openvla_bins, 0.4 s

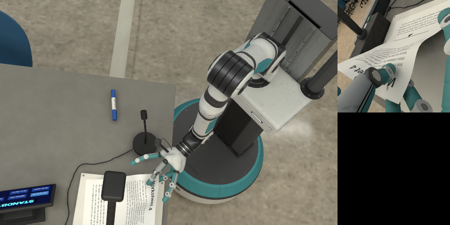R -61 247 1367, -71 71 -2, 28 30 91, 0, tips 0 -9 150, 89 -29 145, 6 6 151, -5 5 150, -89 -29 145. Camera 1444, 13 -44 -89

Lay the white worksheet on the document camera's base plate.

130 160 163 139 139 133 1 128 128 128 128 128 128 128 128 128 128 128 128 128 128 128
